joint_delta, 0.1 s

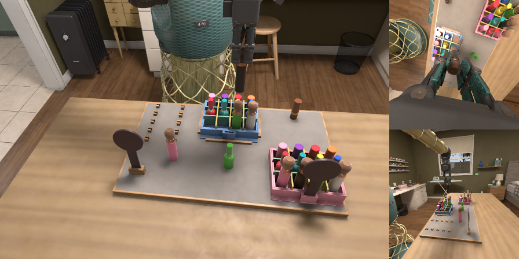R joints 136 19 59 94 -48 -78 -16, 705 29 311, 1 1 -100, 96 -27 1, 26. Torso joints 540. Camera 1295 -151 679, -69 6 -72, 13 99 -5

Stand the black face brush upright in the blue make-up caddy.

R507523487527494504496497 T499
